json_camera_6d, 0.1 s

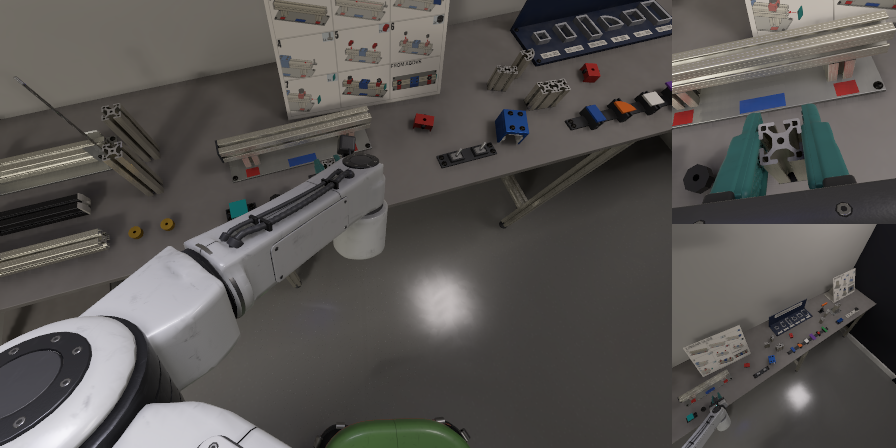R -16 -118 612, -22 -54 81, 96 -25 9, 29. Base. Camera 654, 0 -36 -93
{"arm": {"position": [-0.016, -0.118, 0.612], "rotation": [-0.150, -0.801, -0.579, 0.964, -0.249, 0.094], "gripper": 0.029}, "base": [0.000, 0.000, 0.000]}

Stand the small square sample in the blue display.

{"arm": {"position": [-0.016, -0.118, 0.612], "rotation": [-0.150, -0.802, -0.579, 0.964, -0.249, 0.095], "gripper": 0.013}, "base": [0.008, -0.014, 0.000]}
